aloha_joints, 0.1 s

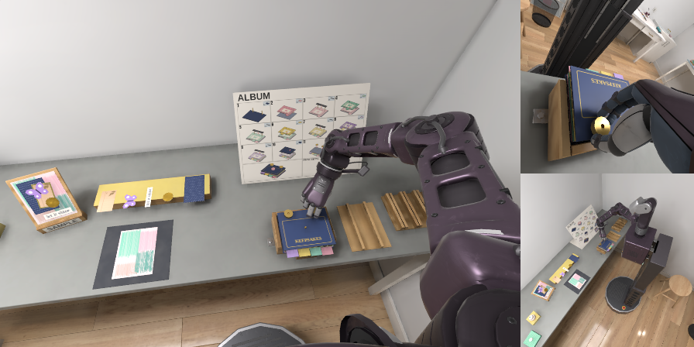R joints 74 41 -125 61 -41 67 43, 417 -255 930, 0 0 -100, -69 73 0, 20, tips 12 22 104, 20 55 106, 5 55 105, -8 34 55, -18 33 50. Torso joints 864. Base. Camera 124 -19 1576, 57 -14 -81, -24 -97 0
[1.287, 0.721, -2.176, 1.058, -0.712, 1.172, 0.755, 0.24, 0.012, 0.022, 0.104, 0.020, 0.055, 0.106, 0.005, 0.055, 0.105, -0.008, 0.034, 0.055, -0.018, 0.033, 0.050, 0.864, 0.000, 0.000, 0.000]

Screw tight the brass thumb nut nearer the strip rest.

[1.273, 0.858, -2.143, 1.202, -0.611, 0.927, 1.027, 0.04, 0.013, 0.034, 0.101, 0.019, 0.049, 0.104, 0.005, 0.052, 0.103, -0.008, 0.034, 0.053, -0.017, 0.033, 0.048, 0.864, 0.000, 0.000, 0.000]
